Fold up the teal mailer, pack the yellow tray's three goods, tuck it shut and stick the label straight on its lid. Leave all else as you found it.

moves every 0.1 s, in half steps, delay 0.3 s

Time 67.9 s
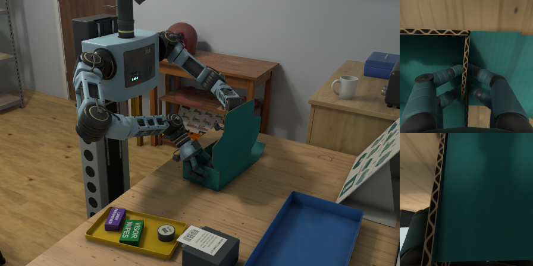C525 R510687570560569459557499582024t518481630i519521631m481509628r481482628e420629546 L537695619501600499556500583000t519503628i519489625m481494623r481508623e518641694

hold
Ri500490498
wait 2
Rt500515497i500491499m500488495r500507500
Ri500489498
Rm500487494
Rt500513496i500487497
hold
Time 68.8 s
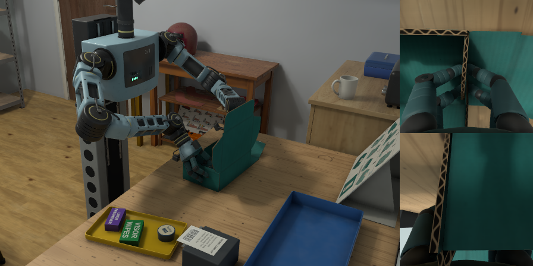C525 R509687570559570460557500582023t518483632i519523633m481511630r481483630e420629546 L537695619501600499556500583000t519503628i519489625m481494623r481508623e518641694

Rr500507499
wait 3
R501512494 L499516504
R500520492 L499510504
R500522492 L499506504
L500502502t499499500
L500502502
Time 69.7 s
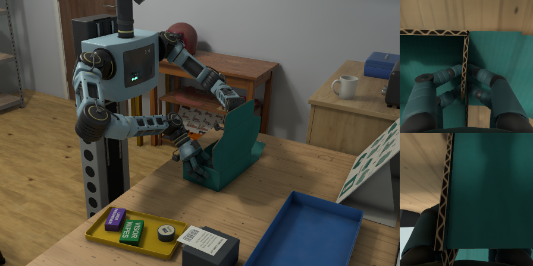C525 R509687570559569459557500582023t518485632i519523633m481512631r481484631e419629546 L537695619501600499556500583000t519503629i519489625m481494623r481508623e518641694

hold
Lt500495498
Lt500493497m500510495
Lt501491496
hold
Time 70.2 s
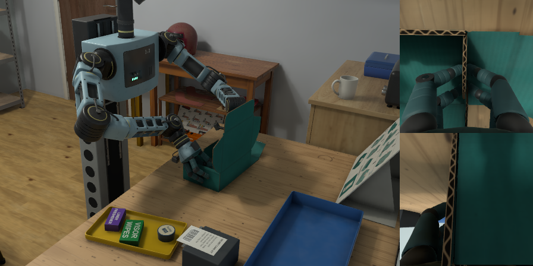C525 R509688569560569459557500582017t517487631i519520633m481512630r481486630e419629546 L537694619501600499556500583000t518505630i519490625m481494624r481508624e518641694

R503518496
R503524496
R503526496
Rr500505499
Rm500487494
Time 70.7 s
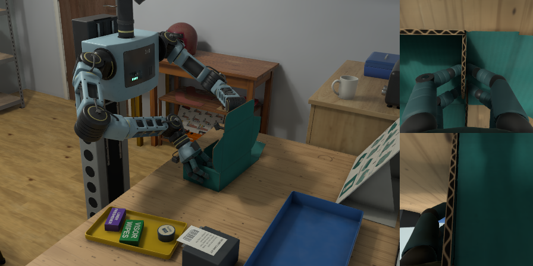C525 R509688569560569459557500582016t517488631i519519632m481512630r481487630e419629546 L537694619501600500556500583000t519504629i519489626m481494624r481508624e518641694

Ri500492498r500505499
Rr500506499
Ri500491498
L500504500
hold
